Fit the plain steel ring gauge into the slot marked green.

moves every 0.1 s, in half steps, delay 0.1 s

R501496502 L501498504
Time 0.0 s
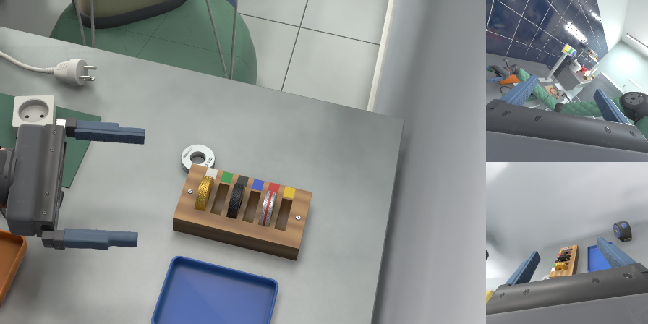C554 R486682368600507502501517401110e402689490 L517581474409507460461458582110e578686556

R503498513500502502500
R507498529499504504495
R512500542502514509500
R517504554504528517484 L501496504
R519510563504538526500
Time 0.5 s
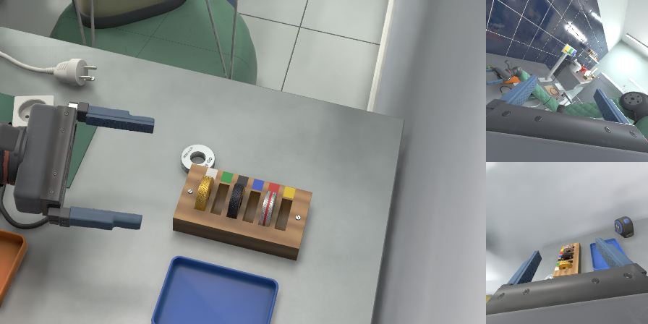C554 R488684376598515491488518402094e398694501 L517581474409507460461457582110e578686556

R520512569505546530488e470532594
R518514566507548531500e479526585
R517516564505546528500e484520572
R516520560503542528500e515524572
R518526560505542528500
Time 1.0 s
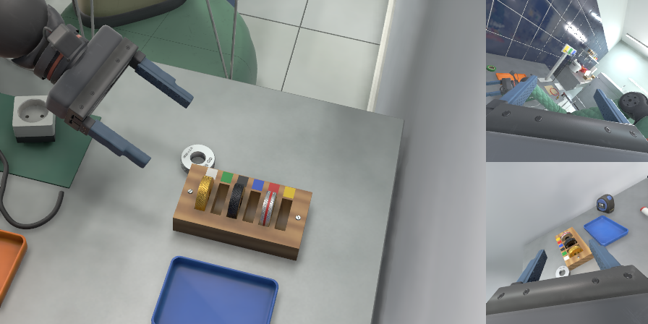C554 R493689394578542454445512418082e392701526 L517581474409507460461457582110e578686556

R518530558505544528500
R516536549504540526497
R517542539505534522500
R515544522504522516500e598510553
R515540508502512509500e589504539
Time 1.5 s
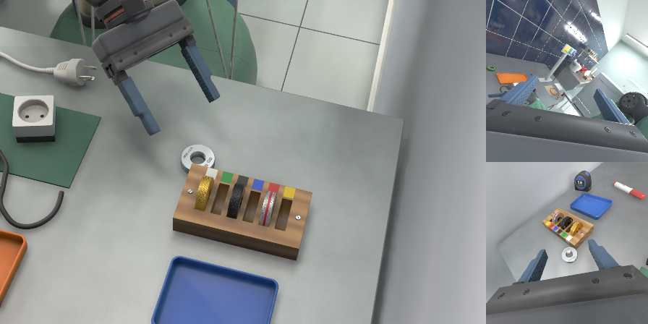C554 R497699405549557434420501441079e417708549 L517581474408507460461458582110e578686556

R510530500e566500523
R504518499e547500512
R500506500e527500500
hold
R500498502
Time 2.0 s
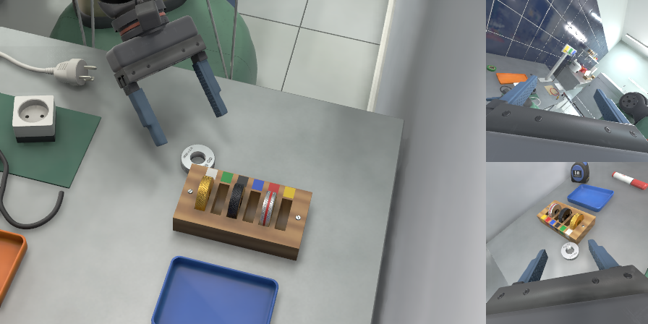C554 R499704405547558433418500442079e427708554 L517581474409507460461457582110e578686556

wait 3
R500496502
hold
R498496501
R498496501
hold
hold
R503506495500500500492e532498498
R507518487500500500480e560496501
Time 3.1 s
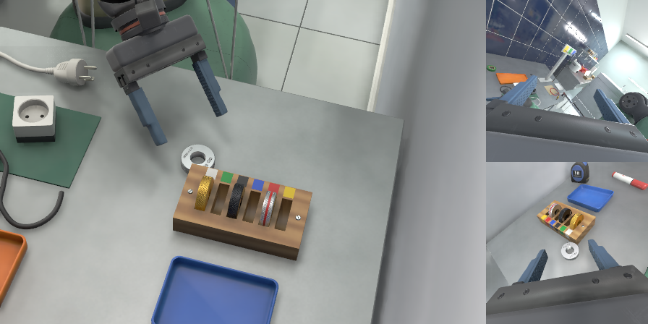C554 R499704405547558433418500442079e429708554 L517581474409507460461457582110e578686556

R510530484e567494502
R510536484e562492501
R507532489e538494497
R501526494
R499514498
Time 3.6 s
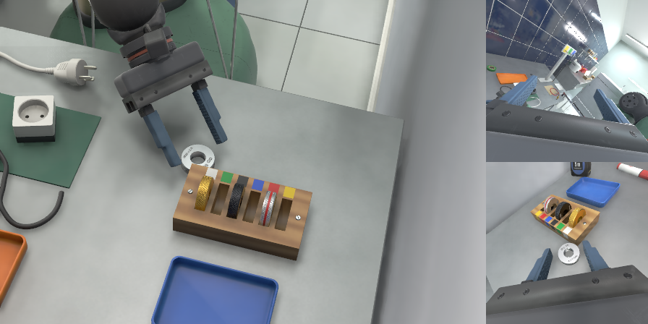C554 R501713401547558434418500442059e441707556 L517581474409507460461457582110e578686556

R498508500
hold
hold
R500496502500500500460
R500496502500500500460
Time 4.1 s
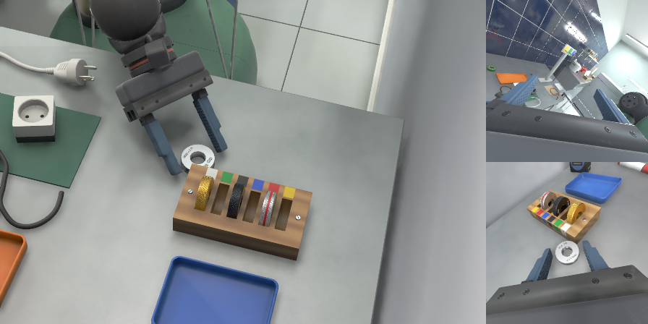C554 R501715400547558434418500442059e441707556 L517581474409507460461457582110e578686556

R498498501500500500460
R498498501
R498498501500500500490
R498498501500500500490
R498498501500500500490
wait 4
R500484502498496501500
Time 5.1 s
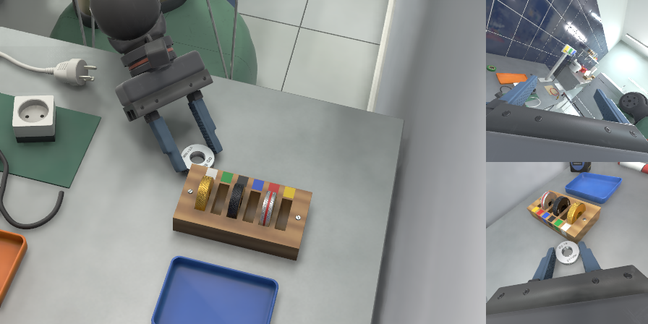C554 R501715401547558434418500442044e441707556 L517581474409507460461457582110e578686556

R500468500493492504500
R500460500483482512500
R501464502473470518500e413506462
R500466502466462520500e383504450
R500468500464458522500e373496439
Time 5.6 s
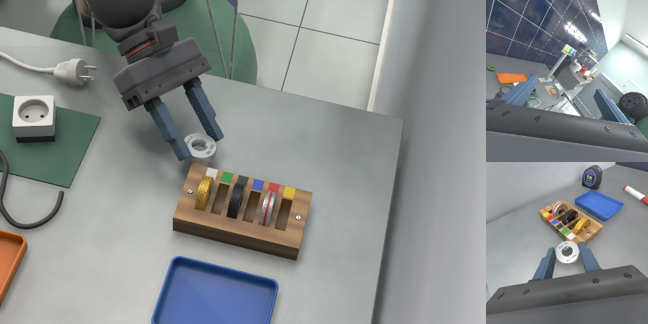C554 R502706401554552434434477429044e423708550 L517581474409507460461457582110e578686556

R500472500463458524500e371488429
R502472500463458526500e370478420
R502472500463458524500e373468413
R502470500463456526500e373456404
R502472500463456526500e379444398
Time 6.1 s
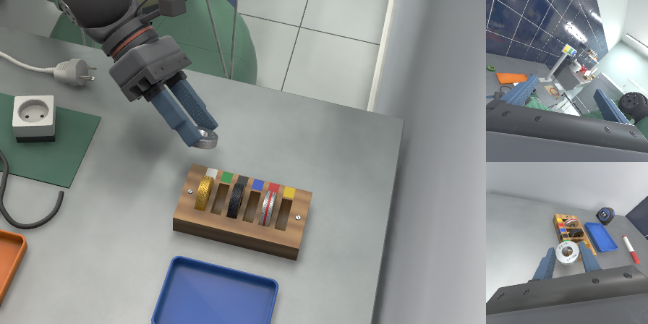C554 R503700400567545441474439425044e388701529 L517581474409507460461457582110e578686556

R502474500463456524500e388434396
R500472498463456524500
R500472498463456526500
R503472497463456526500
R503474495463458524500
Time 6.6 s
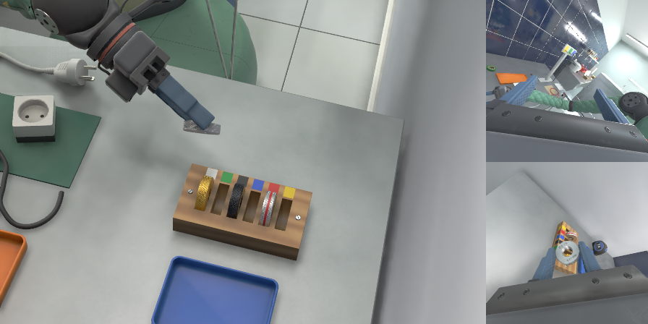C554 R503694399578543455518415450044e362681502 L517581473409507460461457582110e578686556

R501474494463456526500
R501476494465456526500
R502474492463458526500
R502474490463458526500
R503476486463458526500
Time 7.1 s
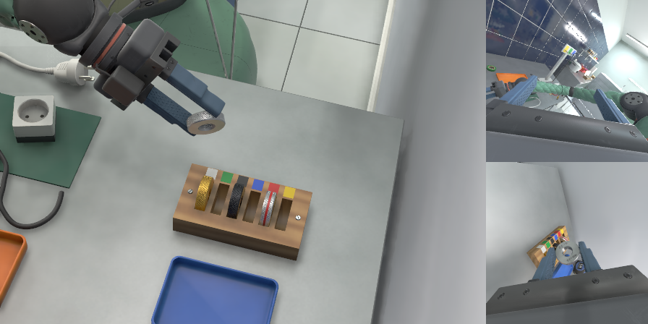C554 R504688397582550471551414496044e351658479 L517581473409507460461457582110e579686556

R504478484463456526500
R506482483463458526500
R509484482463458526500
R507492481465458526500
R505496479463458526500
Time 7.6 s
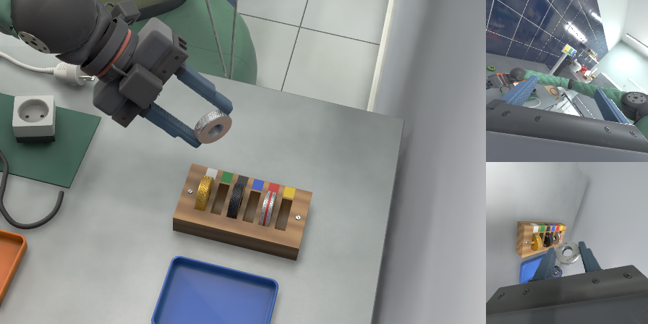C554 R505685391577562484561436547044e354645465 L517581473409507460461457582110e579686556

R505502479463458526500
R507508481463458526500
R506512485463458526500
R505516487463460526500
R503518488465462524500
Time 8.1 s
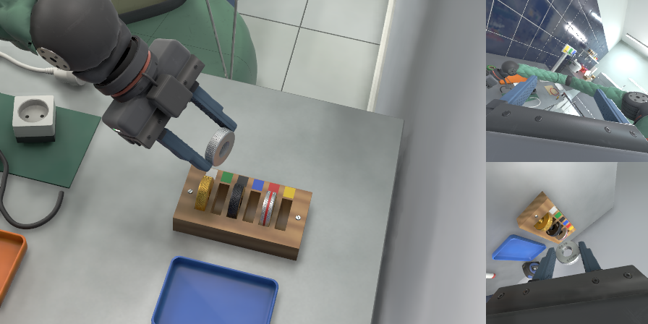C554 R507689385566574489544473586044e362640456 L517581474409507460461457582110e579686556

R502518492468466521500
R501522494473470518500
R500528498480478514500
R500530498487486509500
R502532500495494505500
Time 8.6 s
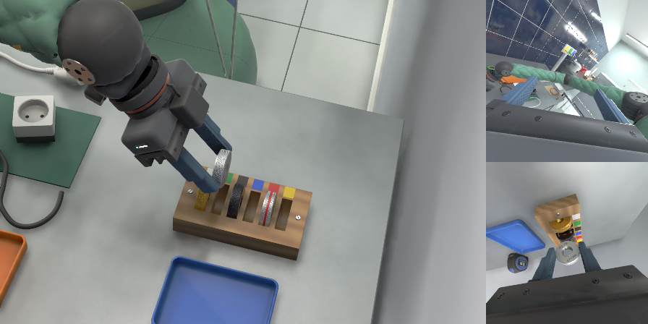C554 R507697383557581487523499597044e366640453 L517581474409507460461457582110e579686556

R501528502
R499520504
R500512502498500500500
R501508502
hold
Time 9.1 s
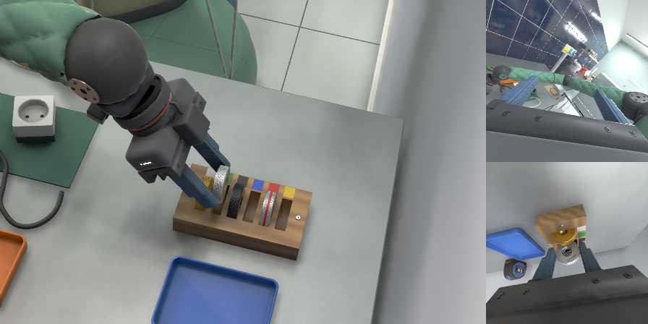C554 R507703383557581487523500597044e367642454 L517581474409507460461457582110e579686556

R500500502
R500498502
hold
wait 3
R503494505
hold
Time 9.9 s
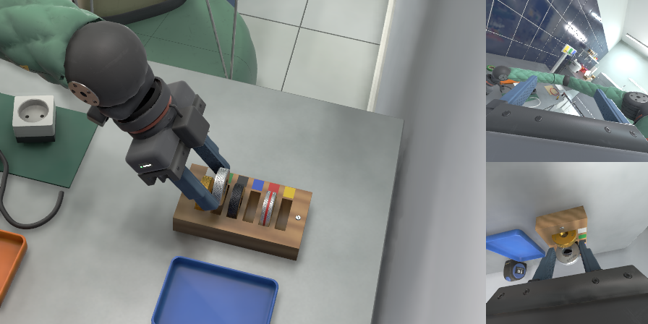C554 R507704383557581487523500597044e367642454 L517581474409507460461457582110e579686556

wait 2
R501498504
R501500504
R503502505
R501504502
R501506502
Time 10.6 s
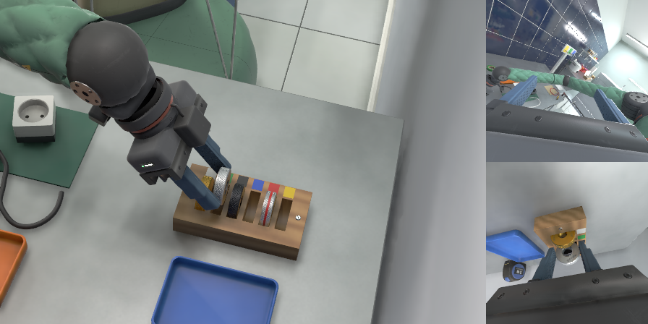C554 R508705384557581487523500597044e368643455 L517581474409507460461457582110e579686556

R501506504
R501508504
R501494502
hold
hold
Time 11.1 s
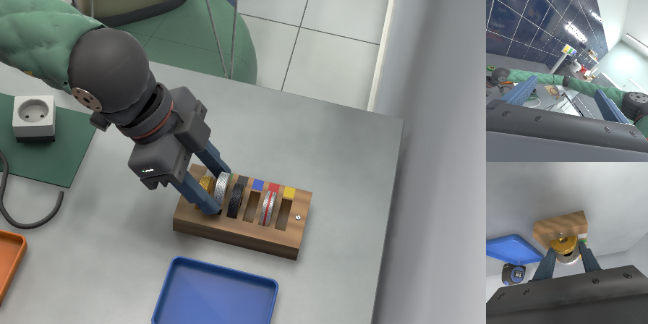C554 R507706384557581487523500597044e368643455 L517581473409507460461457582110e579686556

hold
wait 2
R500494502
R500492502499500496500
hold
R500498502
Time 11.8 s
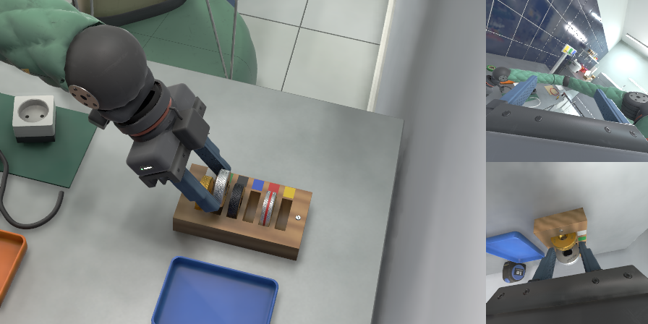C554 R507705384559580487523500597044e367643455 L517581474409507460461457582110e579686556

R502502500
R501506502
R501506502
R501504502
R501502504
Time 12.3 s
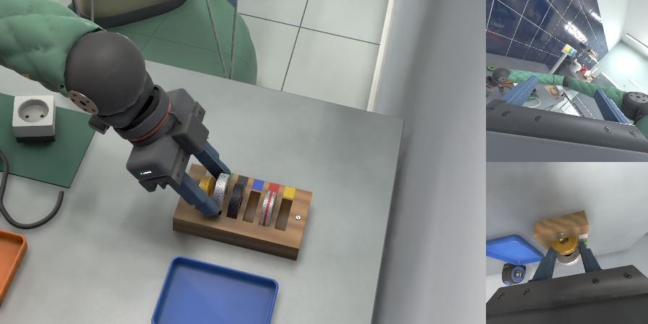C554 R507708383559580487523500597044e368644456 L517581474409507460461457582110e579686556

hold
hold
R500498502500500500513
hold
hold
hold
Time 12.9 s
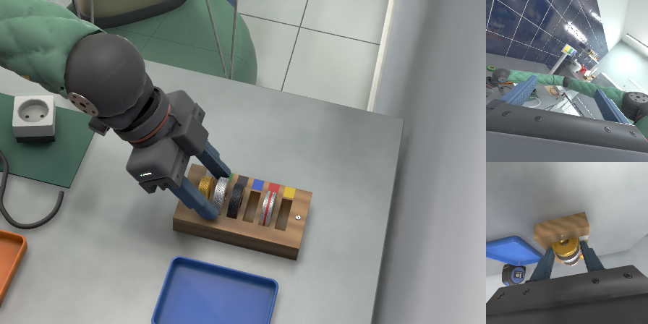C554 R507708383559580486523500597057e368644456 L517581474409507460461457582110e579686556

R501494502
R501484502
R499468504500500500508
R490442506
R484422506500500500508
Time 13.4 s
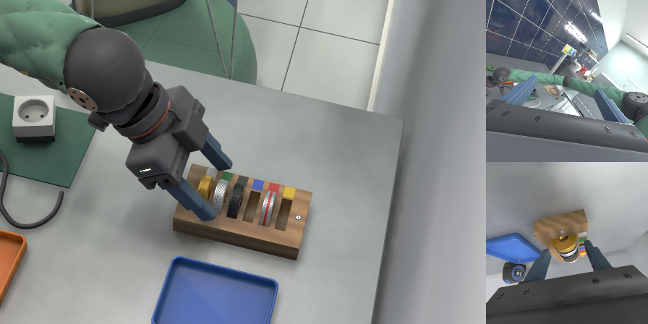C554 R507704384559580487523500597065e366642455 L517581473409507460461457582110e579686556

R471416507
R464424512
R466442512
R477462509
R488480505
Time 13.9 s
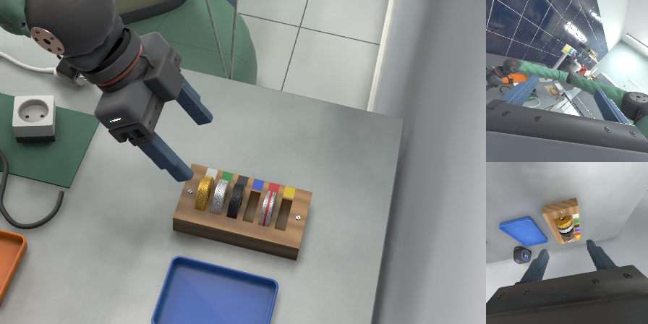C554 R499685386559580486523500597073e356634455 L517581474409507460461458582110e579686556

R497492503500500500503
hold
hold
hold
hold
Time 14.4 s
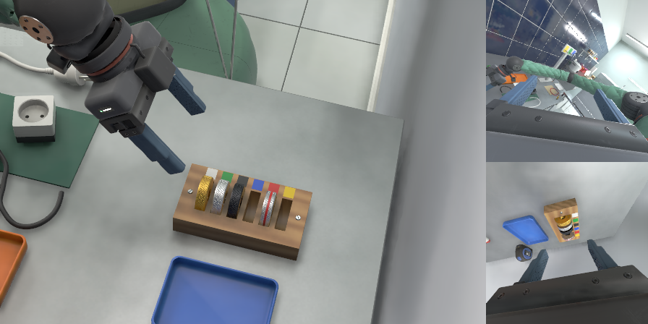C554 R498684386559580486523500597076e355633456 L517581473409507460461457582110e579686556

hold
hold
hold
hold
R500496502
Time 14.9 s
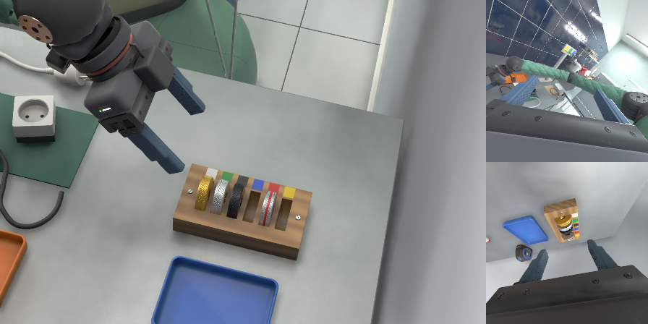C554 R498684386559580487523500597076e355633456 L517581474409507460461457582110e579686556

hold
hold
hold
hold
hold
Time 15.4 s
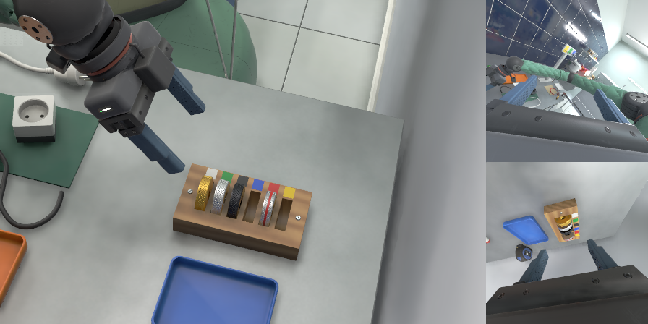C554 R498684386559580487523500597076e355633456 L517581474409507460461457582110e579686556

done
